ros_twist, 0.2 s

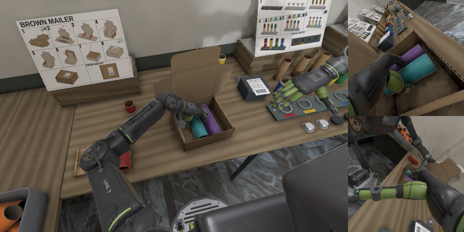R 373 -322 205, -3 20 -98, -9 98 20, 96, tips 106 -16 70, 22 113 121, 4 117 123, -13 115 119, -30 108 100. L 478 1 47, 1 -10 -99, -10 99 -10, 49, tips 15 -14 124, 23 -78 126, 6 -78 125, -10 -43 56, -22 -41 51. Base. Camera 82 173 686, 58 -10 -81, -21 -98 -3

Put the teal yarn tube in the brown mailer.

right_twist: {linear: {x: 0.000, y: 0.000, z: 0.000}, angular: {x: 0.00, y: 0.00, z: 0.00}}
right_gripper: {position: 0.096}
right_thumb: {thumb_x: 0.000, thumb_y: 0.000, thumb_z: 0.000}
right_index: {index_x: 0.000, index_y: 0.000, index_z: 0.000}
right_middle: {middle_x: 0.000, middle_y: 0.000, middle_z: 0.000}
right_ring: {ring_x: 0.000, ring_y: 0.000, ring_z: 0.000}
right_little: {little_x: 0.000, little_y: 0.000, little_z: 0.000}
left_twist: {linear: {x: 0.006, y: -0.054, z: -0.048}, angular: {x: 0.00, y: 0.00, z: 0.00}}
left_gripper: {position: 0.034}
left_thumb: {thumb_x: 0.000, thumb_y: 0.000, thumb_z: 0.000}
left_index: {index_x: 0.000, index_y: 0.000, index_z: 0.000}
left_middle: {middle_x: 0.000, middle_y: 0.000, middle_z: 0.000}
left_ring: {ring_x: 0.000, ring_y: 0.000, ring_z: 0.000}
left_little: {little_x: 0.000, little_y: 0.000, little_z: 0.000}
cmd_vel: {linear: {x: 0.000, y: 0.000}, angular: {z: 0.00}}
